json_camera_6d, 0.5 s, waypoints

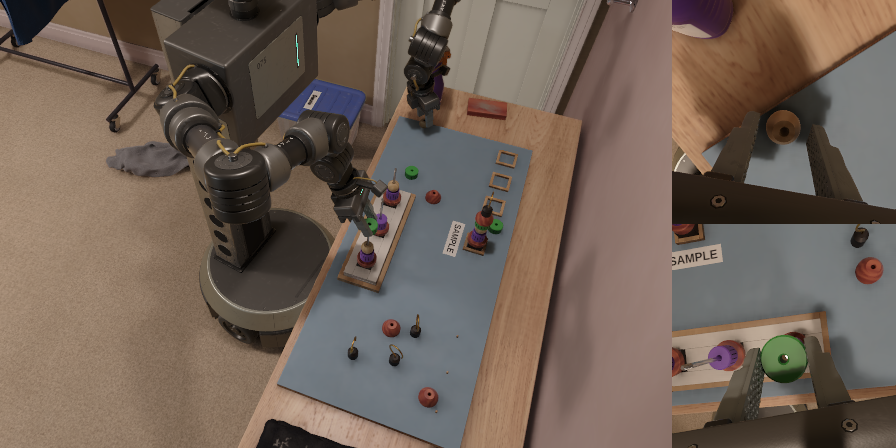R 76 0 1284, 40 63 67, -28 78 -57, 35. L 268 -320 1704, 19 51 84, 41 74 -54, 41. Camera 1236, 0 -59 -81
{"right": {"position": [0.076, 0.000, 1.284], "rotation": [0.874, -0.043, -0.485, -0.276, 0.777, -0.566], "gripper": 0.035}, "left": {"position": [0.268, -0.320, 1.704], "rotation": [0.894, -0.443, 0.066, 0.406, 0.738, -0.540], "gripper": 0.041}}

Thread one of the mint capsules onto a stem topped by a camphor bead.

{"right": {"position": [0.075, 0.014, 1.303], "rotation": [0.873, -0.044, -0.486, -0.276, 0.777, -0.566], "gripper": 0.030}, "left": {"position": [0.268, -0.311, 1.716], "rotation": [0.894, -0.444, 0.066, 0.406, 0.737, -0.540], "gripper": 0.041}}
